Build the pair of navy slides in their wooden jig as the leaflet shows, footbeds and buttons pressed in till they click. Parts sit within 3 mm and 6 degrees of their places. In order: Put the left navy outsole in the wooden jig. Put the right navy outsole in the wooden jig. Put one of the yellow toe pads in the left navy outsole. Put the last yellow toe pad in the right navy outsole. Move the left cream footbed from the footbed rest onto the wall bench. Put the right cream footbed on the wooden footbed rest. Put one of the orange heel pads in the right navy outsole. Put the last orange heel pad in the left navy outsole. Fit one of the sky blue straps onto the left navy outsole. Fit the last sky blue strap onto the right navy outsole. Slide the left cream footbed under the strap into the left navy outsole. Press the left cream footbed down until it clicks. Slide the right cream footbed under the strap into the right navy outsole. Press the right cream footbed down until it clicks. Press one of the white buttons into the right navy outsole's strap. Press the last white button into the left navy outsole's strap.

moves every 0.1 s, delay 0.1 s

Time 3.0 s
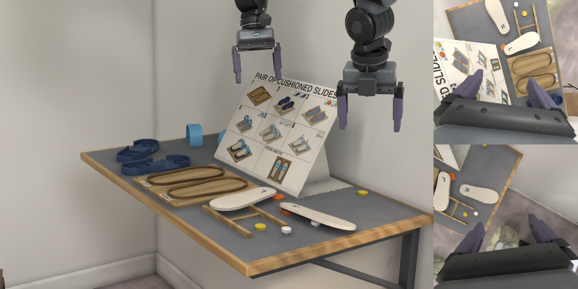C515 R579577556513597522594496465094e518497490 L529571658510596473401507489094e466474716

R500510500e500510500 L500510500e500510500
R500518500e500518500 L500518500e500518500
R499524500e500522500 L499523500e500522500
R500527500e500525501 L500527500e501525499
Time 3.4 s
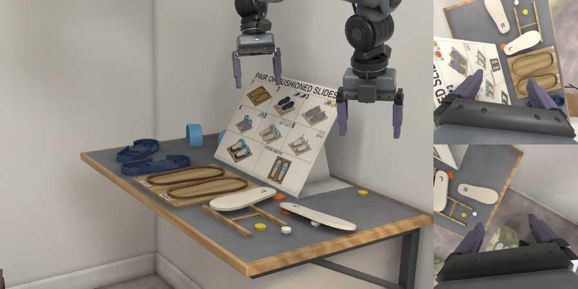C515 R579581556513597522594496465094e518501491 L529576658510596473401507489094e466478715

R500525500e500524501 L500525500e501524499
R500521500e500521500 L500521500e500521500
R500520500e500520500 L501520500e500520500
R500519500e500520500 L500520500e500520500
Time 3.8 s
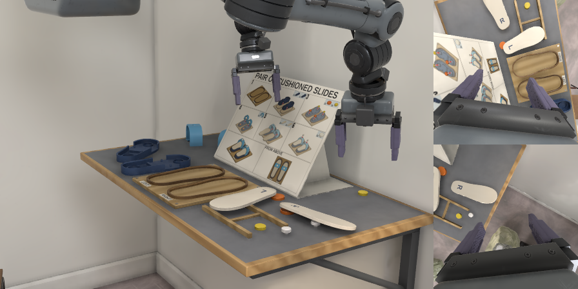C515 R579592556513597522594496465094e518512491 L529587658510596473401507489094e467489715

R500518500e500519500 L500518500e500519500
R500513500e501516499 L500513501e499516501
R500506500 L500506500e500509502
hold
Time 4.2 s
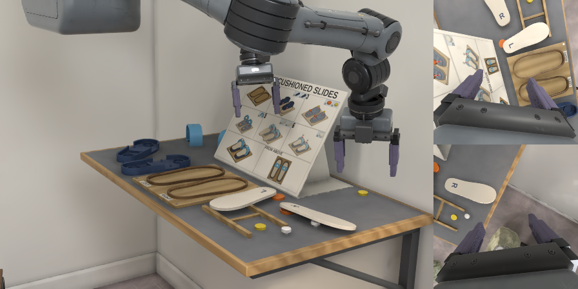C515 R579600556513597522594496465094e518520491 L529595658510596473401507489094e466497715

hold
hold
hold
R492502505501503499460 L494502502501496501492
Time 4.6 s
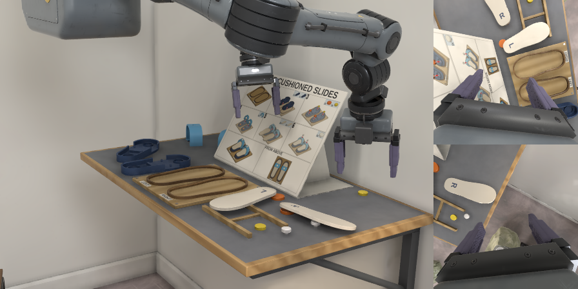C515 R579600556513597522594496465094e519520490 L529595658510596473401507489094e466497716

R483502510501507499460 L488504504501491501500
R472503515502511498460 L481507506502487501500
R465504519503513497460 L477508508502484502500
R461504521504514497466e491491491 L475508508502483502500
